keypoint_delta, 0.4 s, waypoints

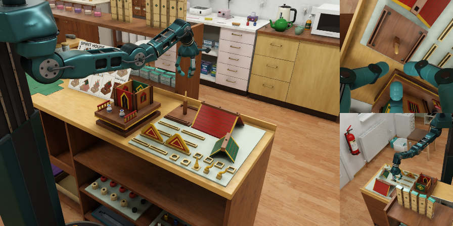R 94 532 1317, 0 100 0, -57 0 -82, 24, tips 0 -21 153, 18 10 153, -18 10 152. Base. Camera 1627, 1 50 87, 100 -2 0

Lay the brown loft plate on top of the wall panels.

R500561500497499496502499504t500500500i500500500m501500500 B500500500
